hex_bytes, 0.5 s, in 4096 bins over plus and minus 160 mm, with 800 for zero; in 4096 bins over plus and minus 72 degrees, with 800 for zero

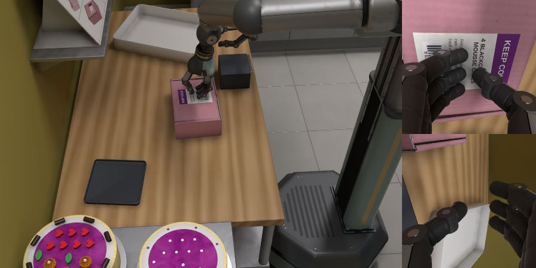R 55 991 1391, -87 49 -10, -48 -87 -4, 25, tips 0 -11 145, 23 31 146, 0 31 146, -23 31 146. L -35 1079 1228, -20 98 -3, -97 -20 -10, 6, tips 0 13 145, 23 -10 146, 0 -11 146, -23 -11 146. Base. Camera 1992, -1 73 69, 100 2 0

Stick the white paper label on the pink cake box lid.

800800800800800800CF18008008008008008008008008008008008008026AC79A800800800F0A800800800800800800800800800800800800800800800
